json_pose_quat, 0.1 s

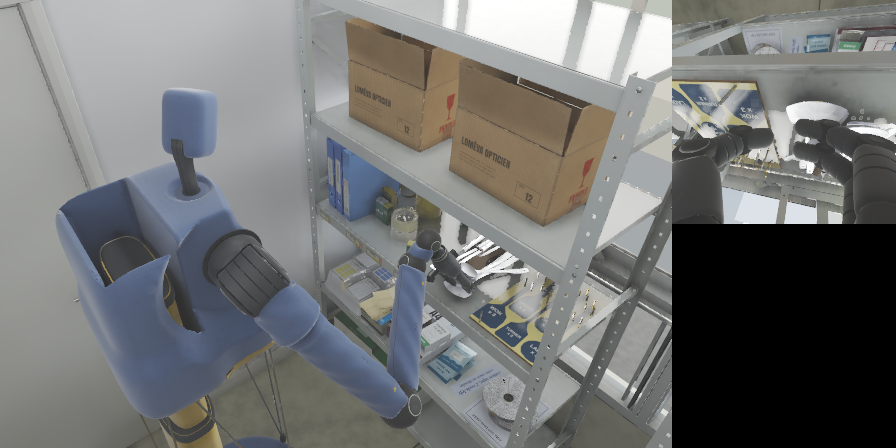R 808 -274 1098, 48 -21 -85, 15 98 -15, 22, tips 0 -23 159, 15 22 160, -15 22 160. Base. Camera -280 -1053 2371, 46 64 -62, 80 -60 -3
{"arm": {"position": [0.808, -0.274, 1.098], "rotation": [0.256, 0.053, 0.961, -0.094], "gripper": 0.022, "thumb": [0.000, -0.023, 0.159], "index": [0.015, 0.022, 0.160], "middle": [-0.015, 0.022, 0.160]}, "base": [0.000, 0.000, 0.000]}

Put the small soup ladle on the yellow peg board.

{"arm": {"position": [0.857, -0.274, 1.090], "rotation": [0.246, 0.068, 0.963, -0.087]}}
